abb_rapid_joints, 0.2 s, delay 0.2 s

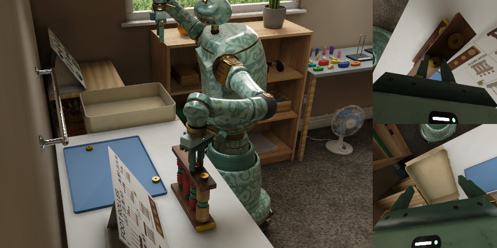R joints 143 30 -82 109 -94 130 -141, 351 -101 411, 1 -1 -100, -1 100 -1, 110. L joints 118 103 -90 85 133 -132 -21, 314 671 199, 0 0 -100, 78 63 0, 28. Torso joints 230. Base. Camera 522 1743 933, -14 -87 -47, -99 16 1
T_ROB_R: MoveAbsJ [143.3,30.5,-81.6,109.3,-93.8,129.9,-140.7], vmax, fine, tool0;
T_ROB_R: g_MoveTo 110.0;
T_ROB_L: MoveAbsJ [118.4,103.0,-89.8,84.7,133.4,-132.2,-21.4], vmax, fine, tool0;
T_ROB_L: g_MoveTo 28.3;
Set_torso [229.6];
Set_base [0.0,0.0,0.0];

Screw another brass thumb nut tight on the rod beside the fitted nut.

T_ROB_R: MoveAbsJ [142.6,30.6,-81.3,109.6,-94.2,130.0,-140.6], vmax, fine, tool0;
T_ROB_L: MoveAbsJ [126.6,103.1,-96.1,84.8,133.6,-135.4,-69.0], vmax, fine, tool0;
T_ROB_L: g_MoveTo 0.0;
Set_torso [231.6];
Set_base [-0.1,-0.1,0.0];
